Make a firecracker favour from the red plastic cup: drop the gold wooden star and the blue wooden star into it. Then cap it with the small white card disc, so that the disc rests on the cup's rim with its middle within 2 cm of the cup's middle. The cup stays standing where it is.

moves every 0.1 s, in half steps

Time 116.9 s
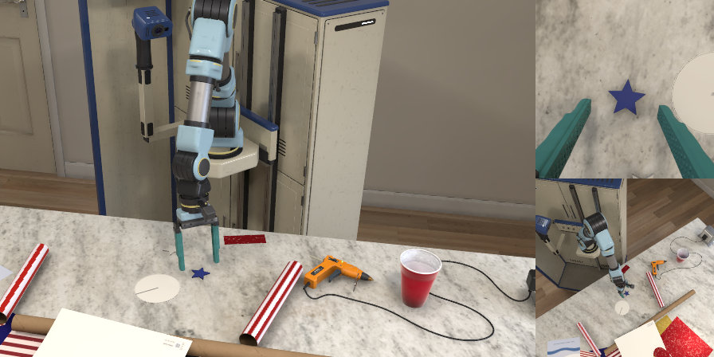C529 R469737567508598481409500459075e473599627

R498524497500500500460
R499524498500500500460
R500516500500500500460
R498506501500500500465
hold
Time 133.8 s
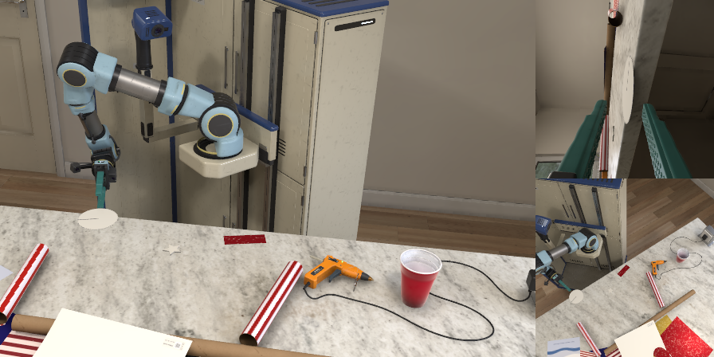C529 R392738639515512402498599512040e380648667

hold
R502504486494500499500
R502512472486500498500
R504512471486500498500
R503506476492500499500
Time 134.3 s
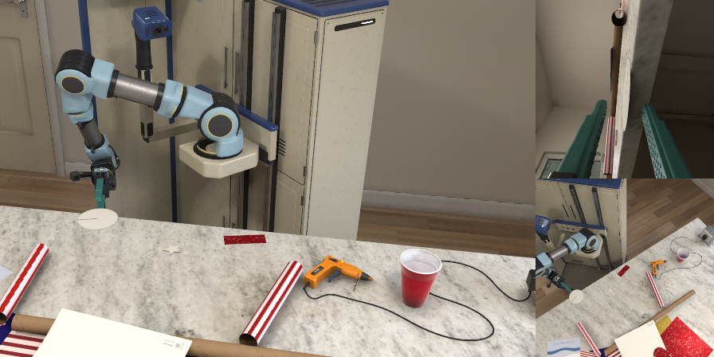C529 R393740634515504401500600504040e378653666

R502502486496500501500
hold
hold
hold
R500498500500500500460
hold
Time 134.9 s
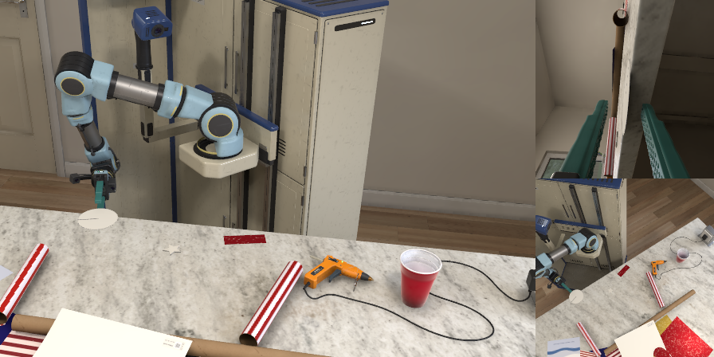C529 R393741633515503401500600503033e378654666

hold
hold
hold
hold
hold
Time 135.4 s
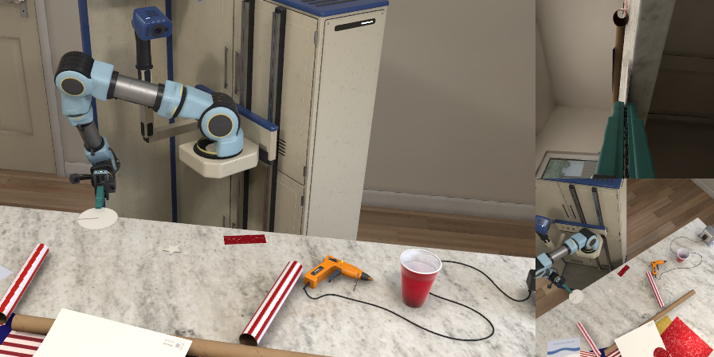C529 R393741633515503401500600503001e378654666

hold
R500492497
R503478490
R511466478500498500500
R524456464500496500500
R539450448500492500500
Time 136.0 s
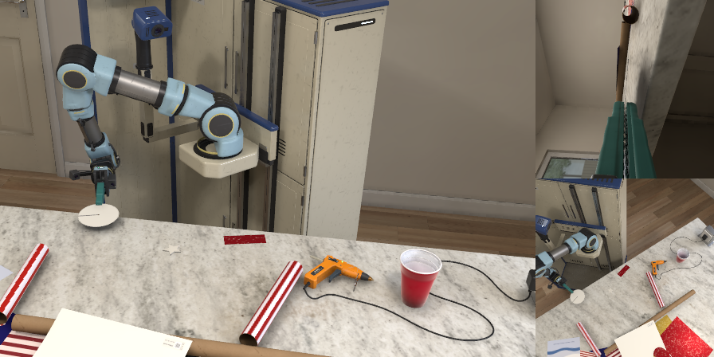C529 R395734628516503401500600503001e381647662

R553448433500488500500
R561448423499486498500e542440458
R561448420499486498500e544436472
R559448420498484501500e550438467
R555450418498482501500
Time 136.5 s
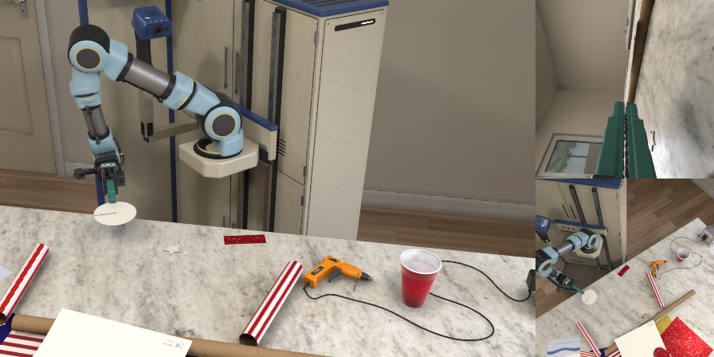C529 R411720607529502404500600502001e393630652

R556450417500480500500
R559452417500482500500
R566458420500482500500
R575466425499484498500
R582472433499486498500
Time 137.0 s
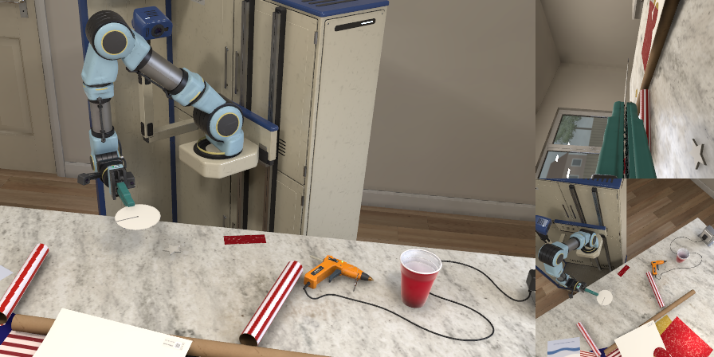C529 R428709585545502411500600502001e409618640

R590480437500488500500
R596488445500488500500
R599492450500490500500
R602494453498490501500
R603496455498490501500
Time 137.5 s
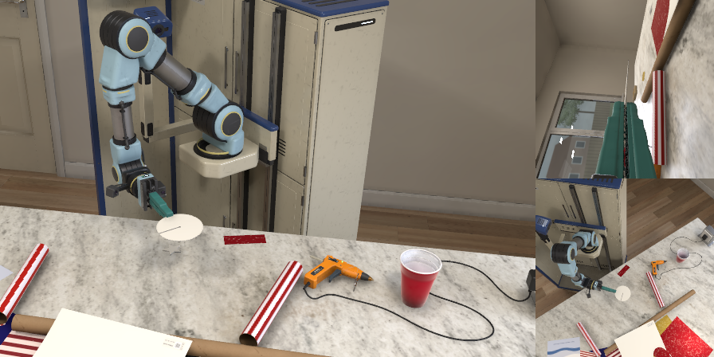C529 R455705570555502416499600501001e421614629

R603496455500492500500
R603496455500492500500
R603496455500492500500
R602496453500492500500e555504456
R601496456500490500500e554504459
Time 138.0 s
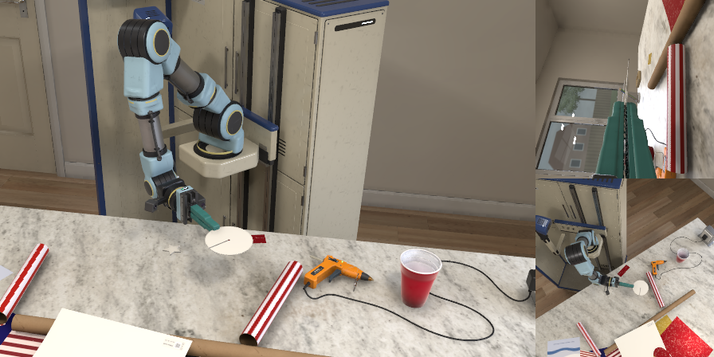C529 R483705557561501421499600501001e435615618

R603498459500490500500e552506463
R605496468500490500500e551506469
R609496477500490500500e553506470
R611496488500488500500e554508472
R612498499500486500500e553508475
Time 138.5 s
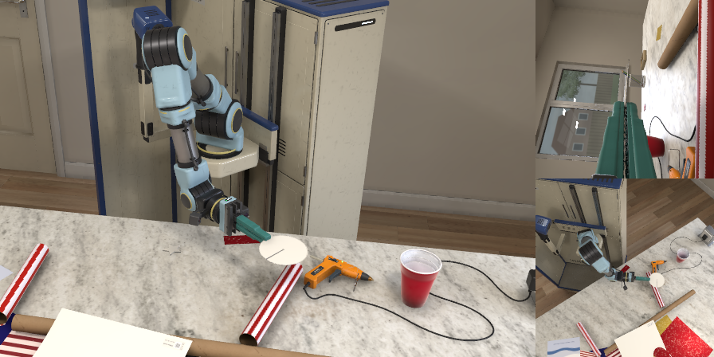C529 R512704549569501428500600501001e449617609

R613496511500486500500
R611498522500486500500
R608498529499486498500
R609498531499484498500
R610498528500484500500
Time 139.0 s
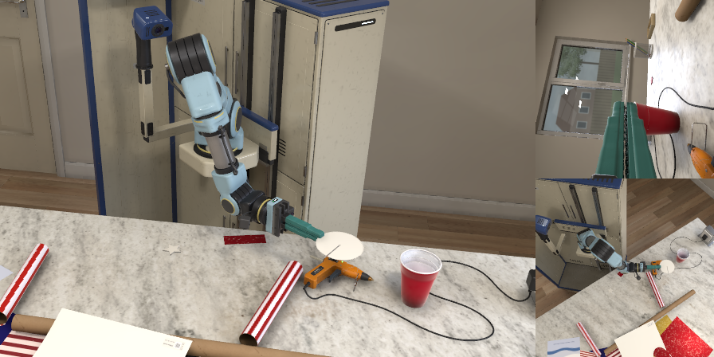C529 R543704554578500438500600501001e463619603

R611500522500484500500
R611502512498484501500e560518485
R613504501498484501500e562522484
R602504492500486500500
R586506483500488500500
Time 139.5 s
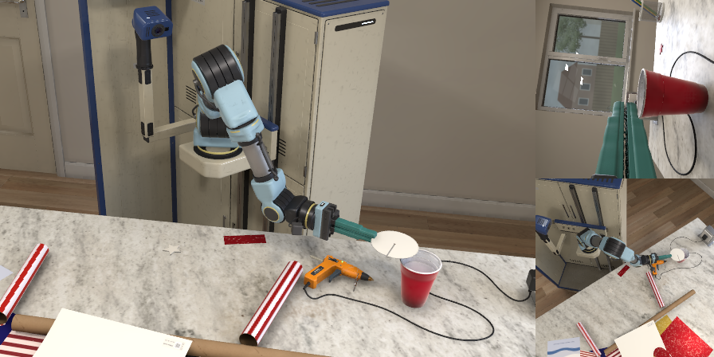C529 R573705556587500450500600500001e478625598

R565504481500490500500
R545502483500494500500
R528500490500496500500
R510500498
R500498500
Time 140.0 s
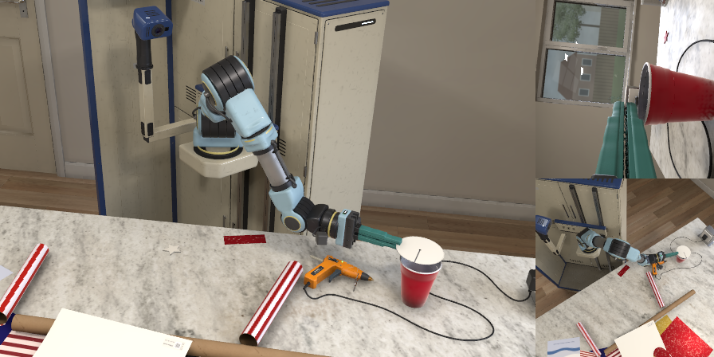C529 R585706553589500455500600500001e483629595

hold
hold
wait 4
R496512498
R495526496
R496528498
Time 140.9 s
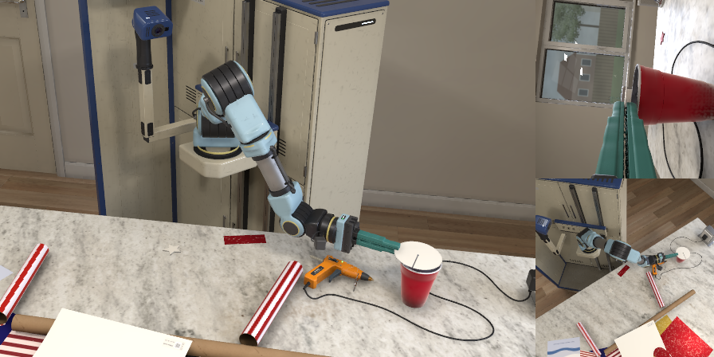C529 R584710552589500455500600500001e483632594

R500520500
R500510500
hold
R498498501
hold
R500498503500500500538
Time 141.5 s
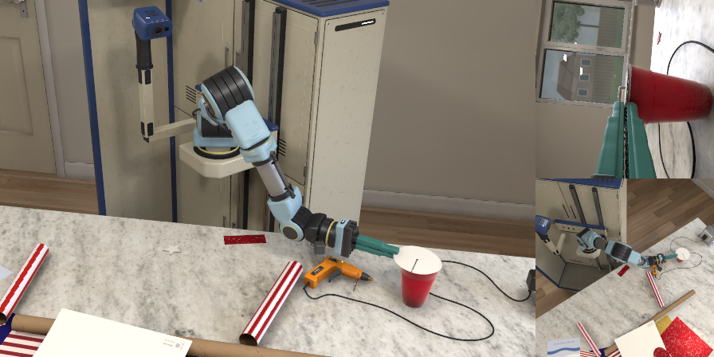C529 R584712552589500455500600500001e483634592

hold
hold
R500498500
hold
hold
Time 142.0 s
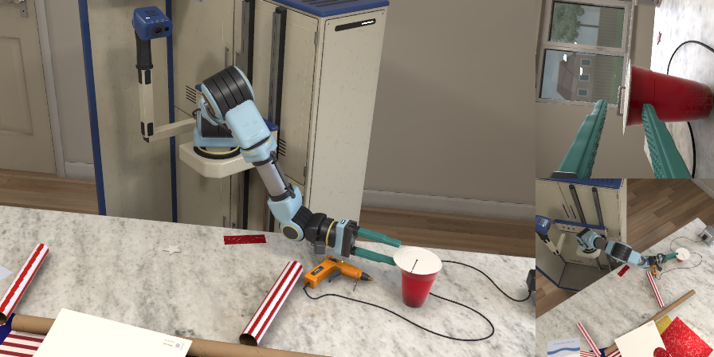C529 R584712552589500455500600500039e483634592

R498498501
R492498506
R481498511
R467498516
R456496521e481484508
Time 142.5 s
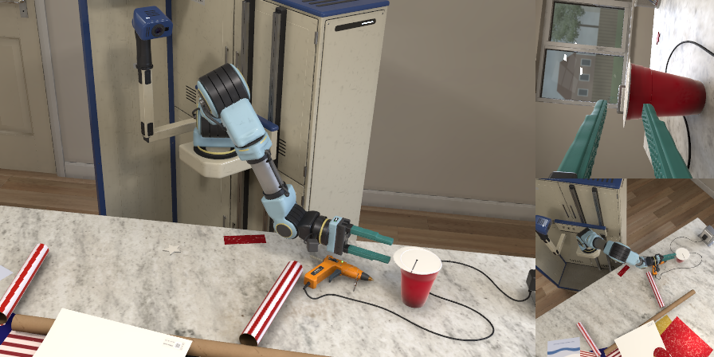C529 R579712554589500455500600500039e481633592

R445486529
R439474531
R448468527
R461466520
R472472515
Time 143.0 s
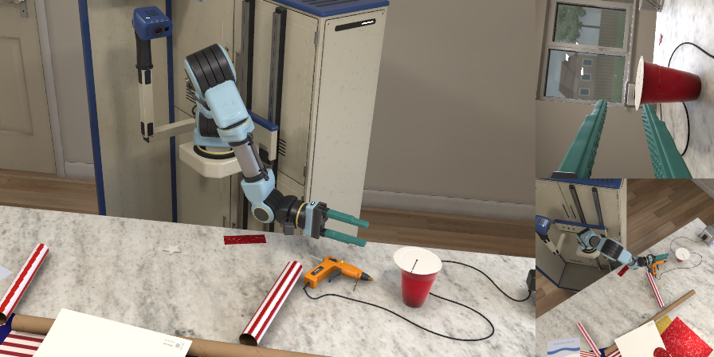C529 R566705561589500455500600500039e473624599

R482480510
R492490506
hold
hold
R500498500
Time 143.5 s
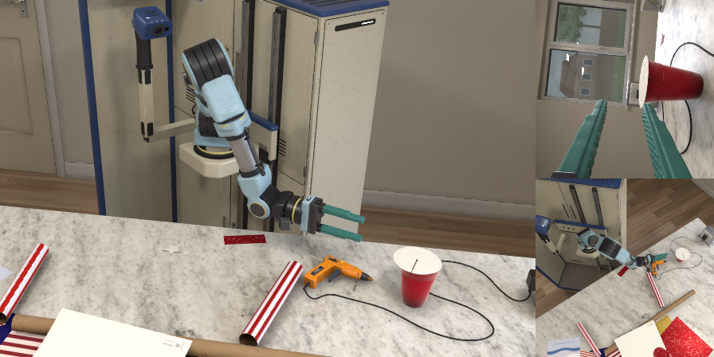C529 R564703562589500455500600500039e471621601

hold
hold
R500498500
hold
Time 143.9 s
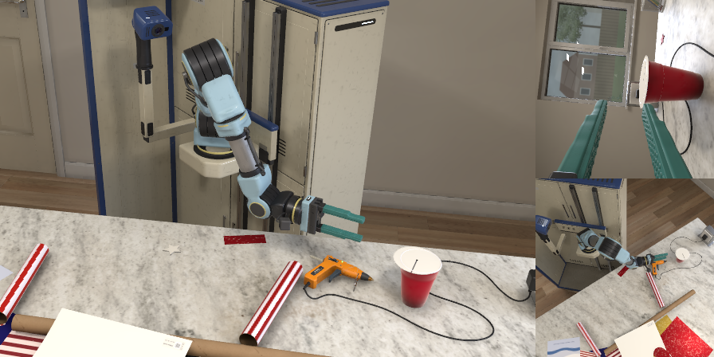C529 R564703562589500455500600500039e471621601

hold
hold
hold
hold
hold
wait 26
done
